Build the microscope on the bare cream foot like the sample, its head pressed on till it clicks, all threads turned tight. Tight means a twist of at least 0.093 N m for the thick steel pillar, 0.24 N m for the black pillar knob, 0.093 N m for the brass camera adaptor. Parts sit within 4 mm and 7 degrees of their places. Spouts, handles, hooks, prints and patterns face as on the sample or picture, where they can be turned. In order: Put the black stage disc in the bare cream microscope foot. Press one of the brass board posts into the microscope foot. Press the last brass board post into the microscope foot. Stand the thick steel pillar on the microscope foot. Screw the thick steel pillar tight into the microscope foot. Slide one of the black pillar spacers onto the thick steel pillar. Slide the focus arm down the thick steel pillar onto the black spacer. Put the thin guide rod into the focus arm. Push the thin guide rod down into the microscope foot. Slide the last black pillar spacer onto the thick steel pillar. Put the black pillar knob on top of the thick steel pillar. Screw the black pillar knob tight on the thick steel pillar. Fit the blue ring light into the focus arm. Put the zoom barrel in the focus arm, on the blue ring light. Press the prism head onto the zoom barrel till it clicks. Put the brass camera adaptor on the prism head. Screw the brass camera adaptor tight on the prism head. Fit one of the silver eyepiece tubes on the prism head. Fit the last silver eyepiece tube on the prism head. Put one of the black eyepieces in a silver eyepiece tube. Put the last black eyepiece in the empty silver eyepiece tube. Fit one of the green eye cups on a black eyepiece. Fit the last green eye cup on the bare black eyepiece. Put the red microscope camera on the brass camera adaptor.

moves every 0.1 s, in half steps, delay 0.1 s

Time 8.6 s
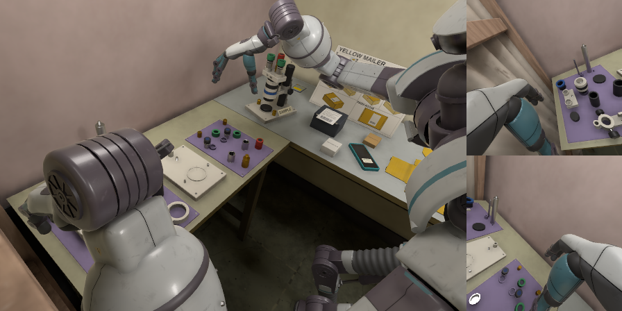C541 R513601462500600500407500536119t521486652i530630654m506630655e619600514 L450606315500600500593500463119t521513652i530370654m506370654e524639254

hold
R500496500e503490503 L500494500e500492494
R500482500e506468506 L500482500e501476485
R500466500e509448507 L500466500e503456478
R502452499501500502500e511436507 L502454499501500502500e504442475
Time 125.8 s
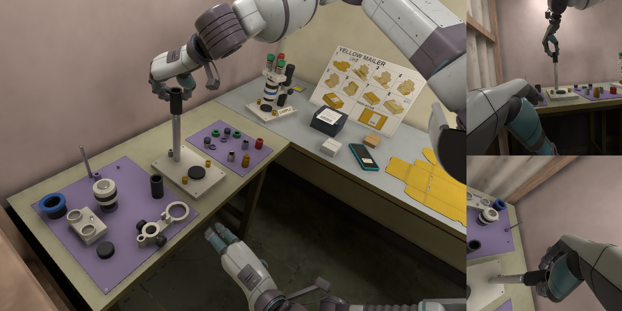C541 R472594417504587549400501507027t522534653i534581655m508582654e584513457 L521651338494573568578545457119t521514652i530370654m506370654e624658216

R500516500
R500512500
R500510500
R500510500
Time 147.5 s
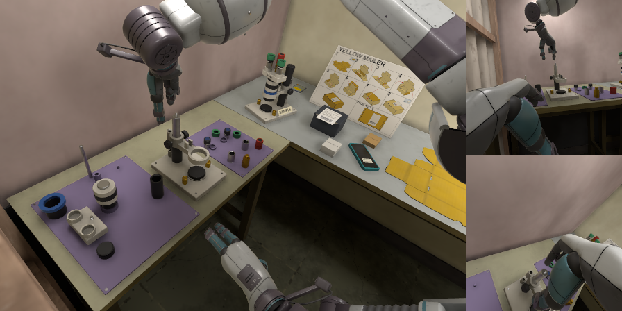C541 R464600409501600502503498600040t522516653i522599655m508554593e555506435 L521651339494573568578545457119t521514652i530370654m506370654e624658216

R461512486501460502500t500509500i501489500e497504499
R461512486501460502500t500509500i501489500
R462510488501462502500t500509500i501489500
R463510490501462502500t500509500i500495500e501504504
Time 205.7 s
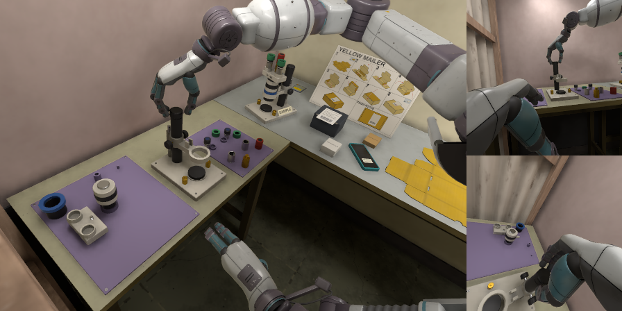C541 R472606419502600500403502475041t521527653i534589655m509589655e600539469 L521651339494573568578546457119t521514652i530370654m506370654e624657216

R500506500497432499500
R498500501498428501500
R498500501497426499500
R499500498497418499500
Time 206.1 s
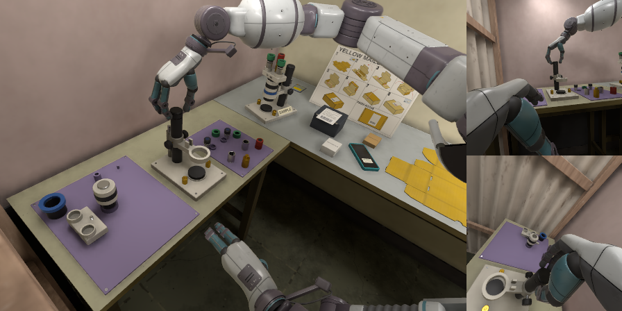C541 R472606419501600500427501431041t521527653i534589655m509589655e594546468 L521651339494573568578545457119t521514652i530370654m506370654e624657216

R499500498497410499500
R499500498499412498500e420520465
R497500499499422498500
R499500496499452498500
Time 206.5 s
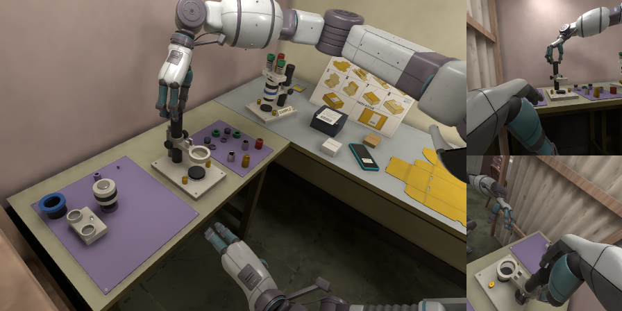C541 R472607419501600499480500402041t521527653i534589655m509589655e580552462 L521651339494573568578545457119t521514652i530370654m506370654e624658216

R499498498499480498500
hold
hold
Ri500498500m500498500
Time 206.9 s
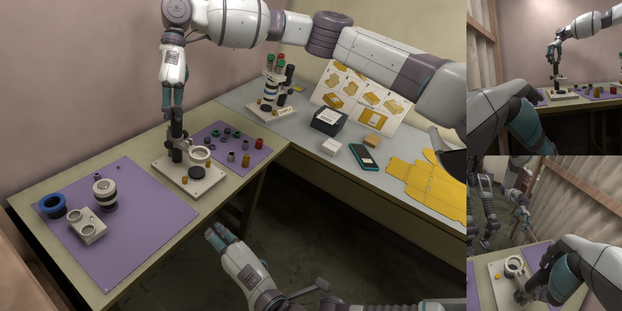C541 R472606419502600499495499400041t521527653i534589655m509589655e577552460 L521651339494573568578545457119t521514652i530370654m506370654e624658216

R499502498502502499500t501504501i500494500m500495500
Rm500494500
R500500500500502500500i500494500m500494500
R501498502t500505500i499494500m500494500
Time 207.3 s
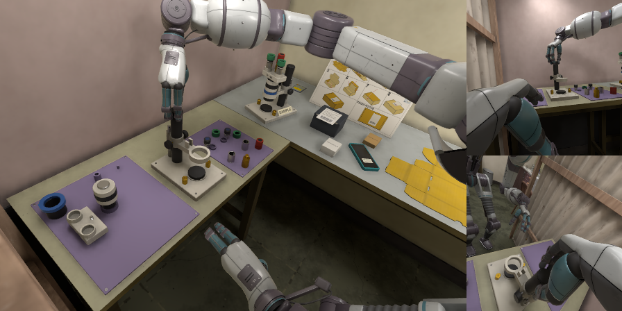C541 R471607419502600500494500400033t521530654i534584655m509584655e577552460 L521651339494573568578545457119t521514652i530370654m506370654e624658216

R501500502500502500500t500506500i499499500m500498500
R501500502500502500500t500502499i499497499m500498499
Rt501508498i499494498m500495498
R500500500500502500500t501514496i499490497m500491496
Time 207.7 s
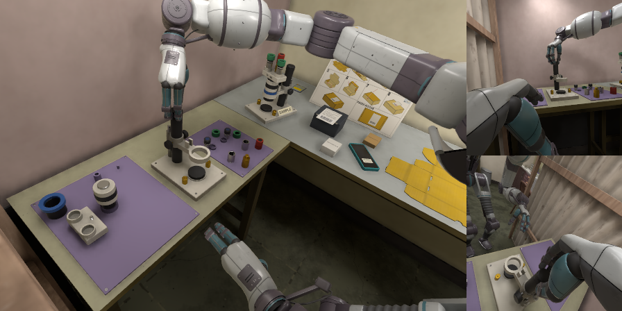C541 R471606419502600499493499400030t521532654i534583655m509583655e577552461 L521651338494573568578545457119t521514652i530370654m506370654e624658216

R500500500500506500500t502519495i499488497m499489496
R501498502500524500500e524490513
R501498502500548500500
R501498502500572500500m500491497
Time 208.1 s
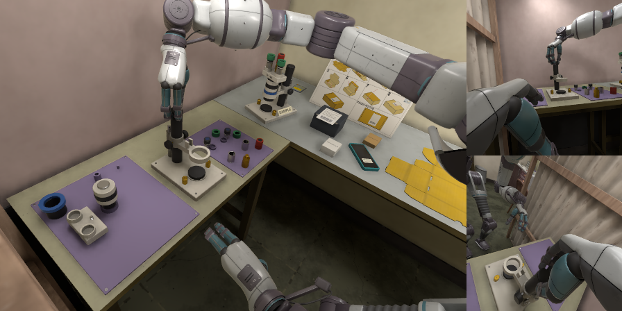C541 R471607419502600499476500403027t521533653i534581655m508581654e582551463 L521651338495573568578545457119t521514652i530370654m506370654e624658216

R501498502500586500500e575476533
R501498502501586502500
R503498501501580502500
R503498501501576502500
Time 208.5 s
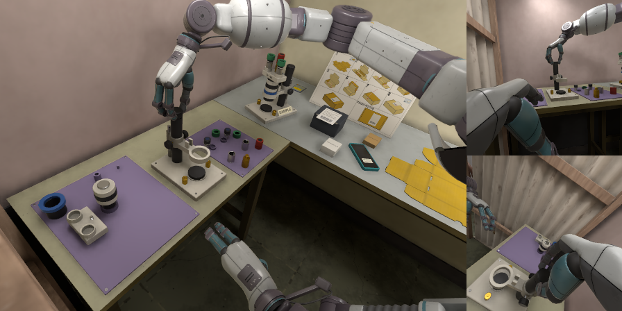C541 R471607419503600499426501433027t522533653i535581655m509581654e596546468 L521651338495573568578545457119t521514652i530370654m506370654e624658216

R501498502501572502500e537462510
R500498500503568501500
R502498499502568499500
R502498499502570499500e503510501
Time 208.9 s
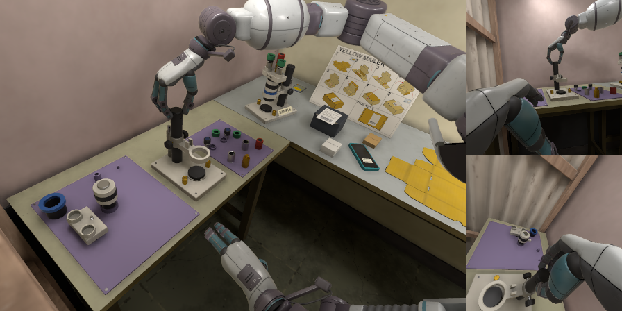C541 R471607419502600499404502472027t522533653i535581655m509581654e601540469 L521651338495573568578545457119t521514652i530370654m506370654e624657216

R500498500502572499500 Le501504502
R500498500502574499500
R502498499502580499500
R500498500504586499500
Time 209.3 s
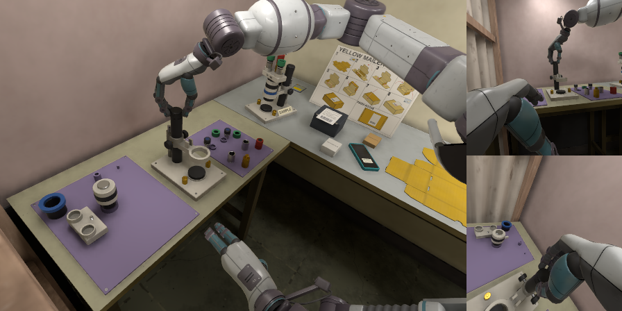C541 R471607419502600498405502531027t522533653i535581655m509581654e597542468 L521651339494573568578545457119t521514652i530370654m506370654e624658216

R500498500504594499500e426490471
R500498500503598497500
R499498498503600497500e403490453
R499498498503598497500
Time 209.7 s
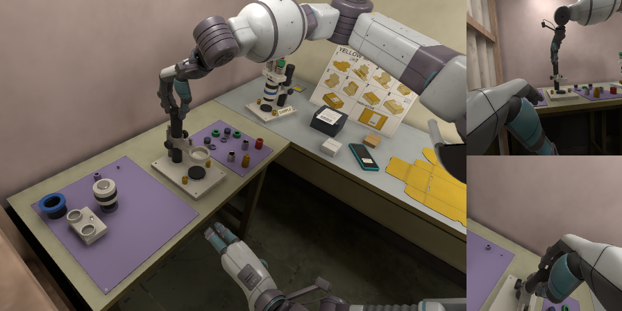C541 R471607419501600498440502580027t522533653i535581655m509580654e581541462 L521651339494573568578545457119t521514652i530370654m506370654e624658216

R499498498503590497500e412490448
R499498498501574496500e431472454
R500496500501542496500
hold
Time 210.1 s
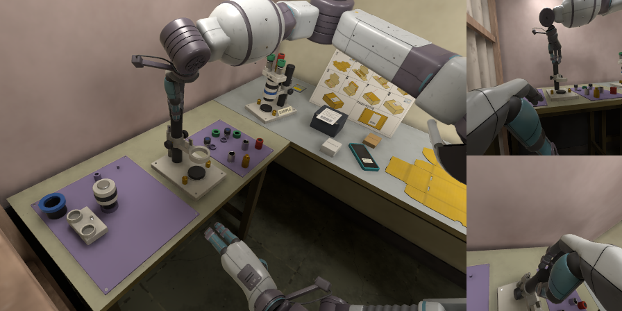C541 R471607419501600499494501600027t521533653i534580655m509580654e567538454 L521651339494573568578545457119t521514652i530370654m506370654e624658216

R502496499501502497500
hold
hold
Rt501513497i498493498m500494498e502484499
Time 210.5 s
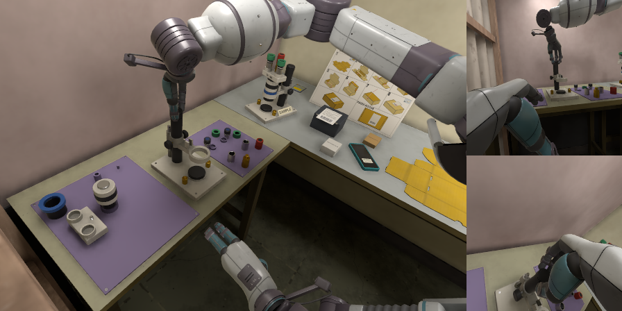C541 R471607419502600500497500600027t522533653i535580655m509580654e566538454 L521651339494573568578545457119t521514652i530370654m506370654e624658216

R500498500498498501500t500504499i500498499m500498499e501476497
Rt500499500i500501500m500501500e504474499
R500498500500494500500
R500498500500476500500i500501500m500501500e519482510
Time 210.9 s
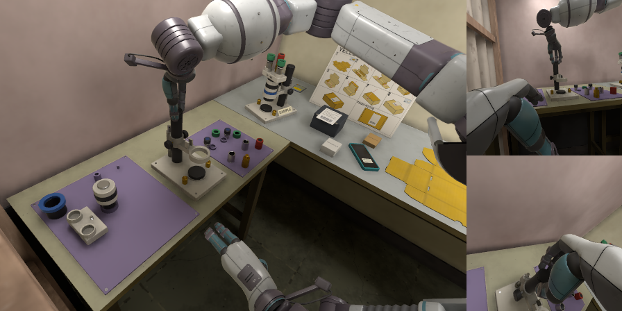C541 R471607419502600499496501600030t522531653i535582655m509581655e567534453 L521651339494573568578545457119t521514652i530370654m506370654e624658216

R500500500500452500500t500500499i500501500m500501500
R502498499498426501500t500497500i500503500m500504500
R503498501498408501500t500494500i499508500m500508500
R503498501498400501500t500495500i499506499m500508499
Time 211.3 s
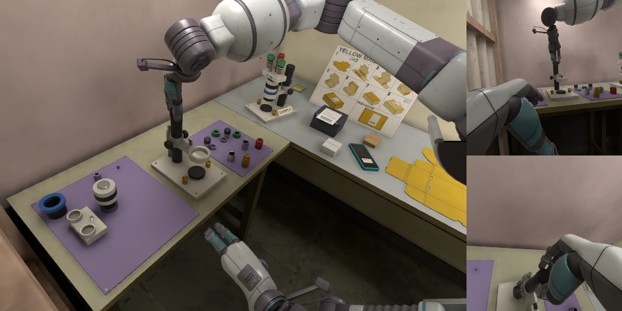C541 R471607419503600500449501586037t521528653i535585655m509586655e578533460 L521651338495573568578545457119t521514652i530370654m506370654e624658216

R503500501496400501500t500498500i499504500m500505500
R501500502496404501500t500501500m500501500e589518541
R501502502497408503500m500499500
R501500502497416503500i500499500m500498500e557510522
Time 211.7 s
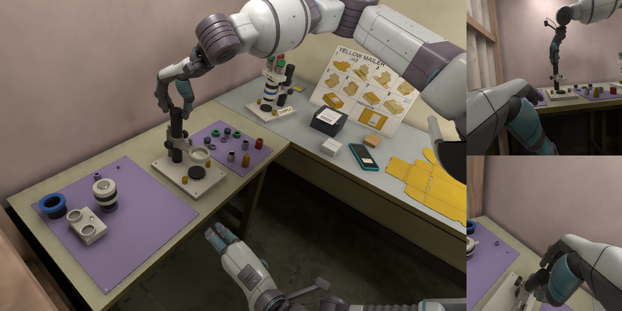C541 R471607419503600501409503540043t521526653i534589655m509590654e595537467 L521651339495573568578545457119t521514652i530370654m506370654e624658216

R501500502496426501500 Le500498500
R499500503496430501500
R499500503496432501500
R501506502496432499500
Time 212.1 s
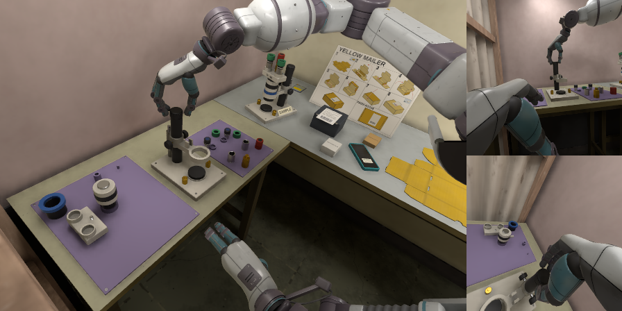C541 R472606419502600501401502487041t521527653i534589655m509589654e601538469 L521651338494573568578545457119t521514652i530370654m506370654e624658216

R498500501496432499500
R498500501497432499500e480542497
R498502501498430501500
R500504500497426499500
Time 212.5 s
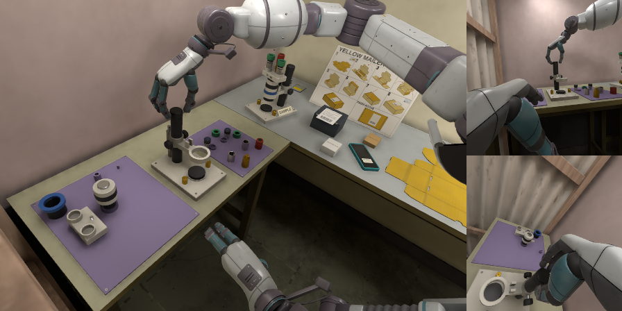C541 R472606419502600500419501441041t521527653i534589655m509589654e597546468 L521651339494573568578545457119t521514652i530370654m506370654e624658216

R500502500497418499500e437528478
R499502498497410499500
R497500497499412498500
R499502496499424496500e418508461
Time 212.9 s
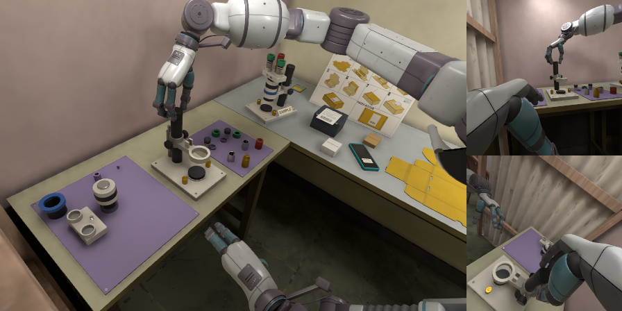C541 R472607419500600499467500406041t521527653i534589655m509589654e583552464 L521651339494573568578545457119t521514652i530370654m506370654e624658216

R499500498499452496500
hold
R502500499501496497500
hold
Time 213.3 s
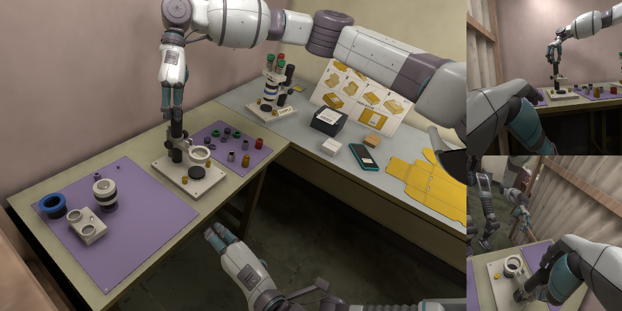C541 R471607419501600499495499400041t521527653i534589655m509589654e577552460 L521651338494573568578545457119t521514652i530370654m506370654e624658216

Rt500501500i500498500m500499500
R500502500t500504500i500495500m500495500
R500500500500502500500i500495500
Rt500504500i500495500m500495500
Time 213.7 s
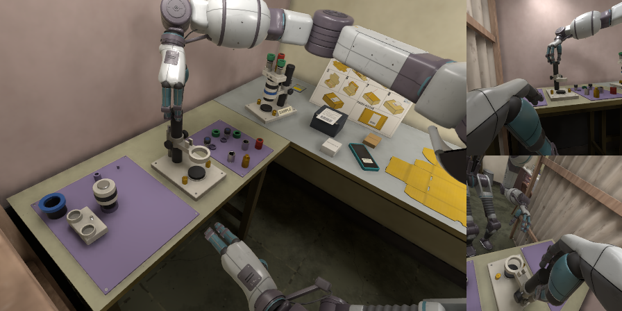C541 R471607419502600499495499400036t521529653i534586655m509586654e576551460 L521651339494573568578545457119t521514652i530370654m506370654e624658216

Rt500504500i500495500m500495500
Rt500504500i500499500m500495500
R500500500500502500500t500501500i500498500m500499500
Rt500508498i499495498m500497498
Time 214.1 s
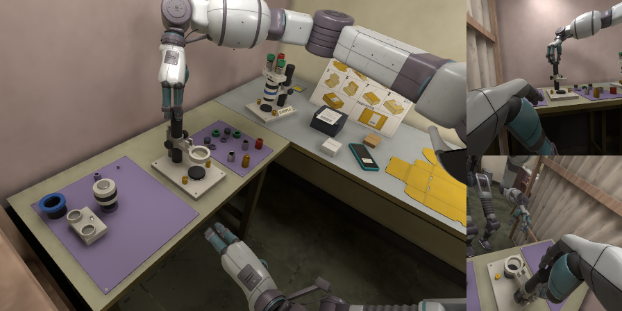C541 R471606419502600499493499400031t522531653i534583655m509582655e577551460 L521651338494573568578545457119t521514652i530370654m506370654e624658216

R501502502500502500500t501515496i499491498m500494497
Rt502518495i499490497m500492496
R500500500500504500500
R500500500500522500500t501517496i498490498m499491497
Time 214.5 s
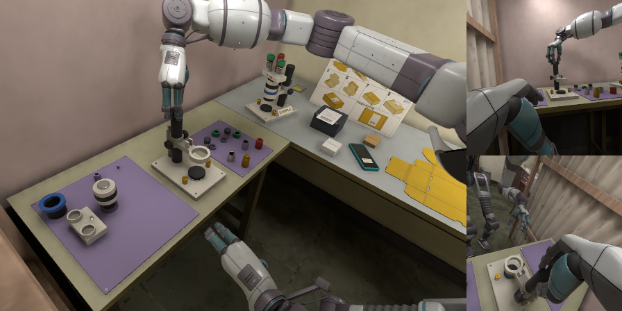C541 R471607419502600499490500400027t522533653i534581654m509582654e577552461 L521651339495573568578545457119t521514652i530370654m506370654e624658216

R501498502500546500500
R503498501500570500500e566486532
R501500502500586500500
R501500502501588502500
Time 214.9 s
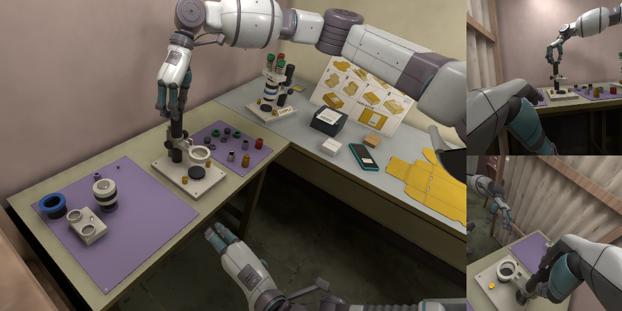C541 R472607419503600500449501414027t521534653i533581655m508582654e589549466 L521651339494573568578545457119t521514652i530370654m506370654e624658216

R500500500501580502500e566470524
R500500500501574502500
R500500500501572502500
R501500502501570502500
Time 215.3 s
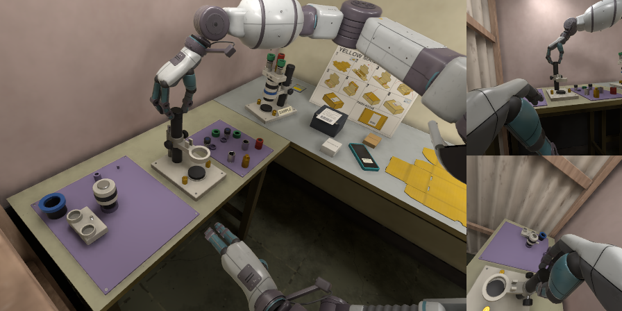C541 R472607419503600500411502454027t521533653i533581655m508581654e599543469 L521651338495573568578545457119t521514652i530370654m506370654e624658216

R501500502501568502500
R500500500501568502500
R500500500500570500500
R500500500502574499500
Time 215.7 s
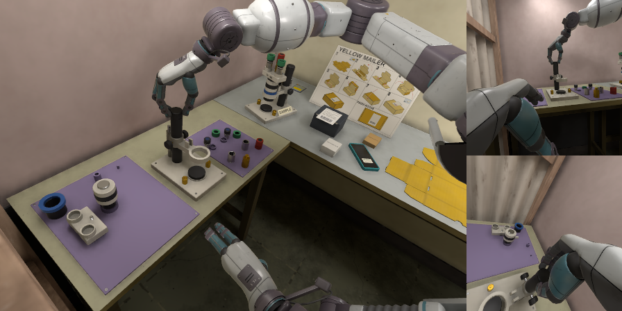C541 R472607419502600499400502502027t521533653i533581655m508582654e600540469 L521651338494573568578545457119t521514652i530370654m506370654e624658216

R500500500502580499500
R500500500502586499500e446482479
R500500500502592499500 Le500502500
R498500501504598499500
